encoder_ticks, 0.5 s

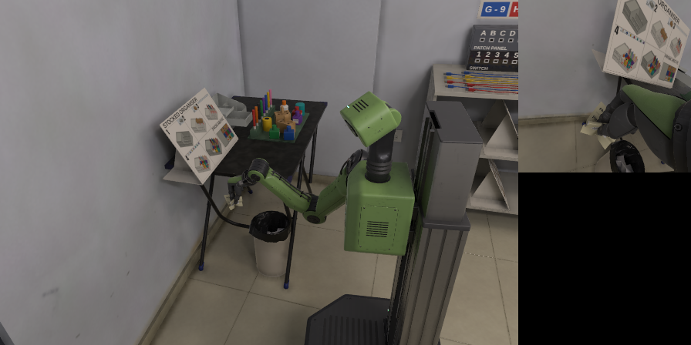R joints 26 20 113 -100 40, 569 -304 667, 17 6 -98, 76 -64 9, 0, tips 14 39 125, 23 48 125, 6 49 126, -10 43 56. Torso joints 389. Base. Camera 151 976 1628, 20 -83 -53, -98 -19 -6
2342,2280,3332,906,2507,0,14,39,125,23,48,125,6,49,126,-10,43,56,389,0,0,2048

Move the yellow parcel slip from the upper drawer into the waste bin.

2345,2281,3332,902,2507,0,17,64,115,20,38,120,5,38,120,-10,42,56,350,0,0,2048
